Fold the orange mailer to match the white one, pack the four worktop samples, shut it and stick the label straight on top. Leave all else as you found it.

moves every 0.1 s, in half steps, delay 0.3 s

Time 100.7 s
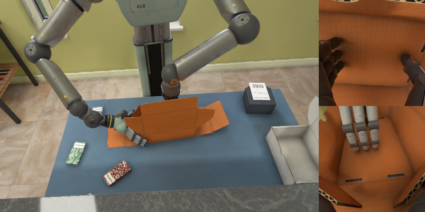C550 R476702394591539510510503401126t500402629i523595633m500592635r477590636e372624435 L505705400499600499599501515102t500560645i523442647m500441647r477442647e569598415

R488510503492482499500t500496496i500505497m500504498r500505497 Lt500490501
R486512502492482499500i500507495m500510494r500509494 Li500501500
R481510498494478499500r500511493
R475504487498470499500r500507496 Lr500500501
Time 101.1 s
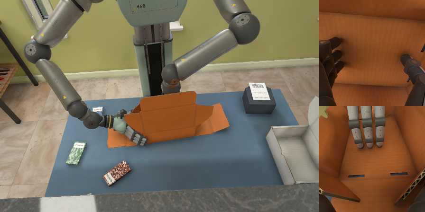C550 R474704395591539516519498402126t500400627i523599631m500595633r477593634e373624432 L505705400499600499599501515101t500560645i523442647m500441646r477442647e569598415

R479498473500470500500i500501499m500501500r500503498
R488496462500478500500
R497496457500484500500m500499501
R503496453497486501500i500499500m500498501
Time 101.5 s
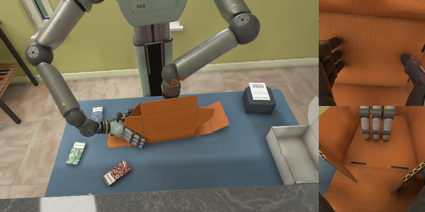C550 R469705393586539533537495407126t500398625i523604627m500604628r477603628e381621422 L505705400499600499599501515101t500560645i523442646m500442646r477442647e569598415

R506498450494490499500m500499500
R508500451493494497500 Li500501501m500501501
R505502463493496497500i500502499
R503504479493496497500
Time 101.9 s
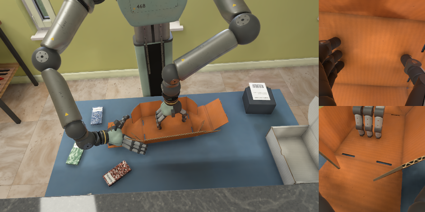C550 R469704383583539540546493412126t500398625i523601630m500602629r477602629e394619412 L505705400499600499599501515101t500560645i523442646m500442646r477442647e569598415

R500508496493496497500 Lr500499500
R498510499493496497500 Lm500502500
R498508499495498498500
R501504498
